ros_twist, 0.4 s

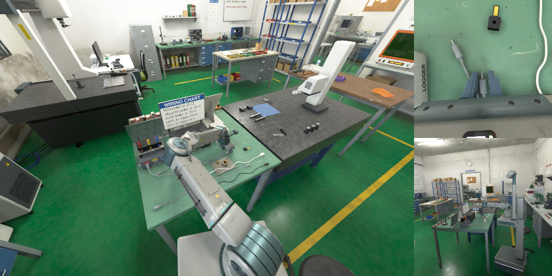R 649 -144 17, 13 -42 -90, -95 -31 1, 19. Base. Head -10 42. Camera 6 136 748, 73 -13 -67, -17 -98 0

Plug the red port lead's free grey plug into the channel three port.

twist: {linear: {x: -0.017, y: 0.050, z: 0.000}, angular: {x: 0.00, y: 0.00, z: 0.00}}
gripper: {position: 0.019}
cmd_vel: {linear: {x: 0.000, y: 0.000}, angular: {z: 0.000}}
head: {pan: 0.00, tilt: 0.00}
